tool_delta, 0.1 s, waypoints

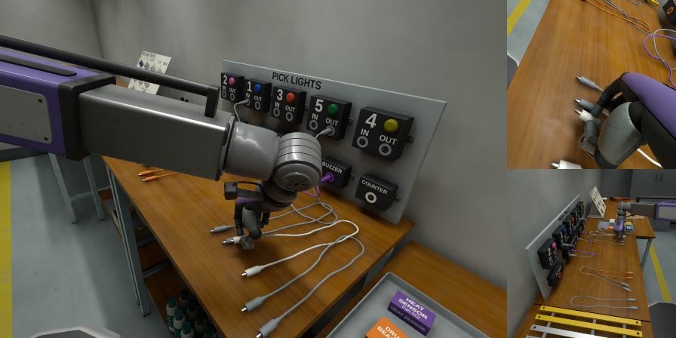R 0 365 384, -11 97 -21, -31 17 94, 0, tips 18 38 104, 19 57 103, 7 33 70, -8 28 64, -17 31 56. Base. Camera 390, 3 46 89, 100 -6 0

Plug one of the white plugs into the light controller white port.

R485537470494493542500t503525479i505479483m500500500r500500498l500500501 B500500500
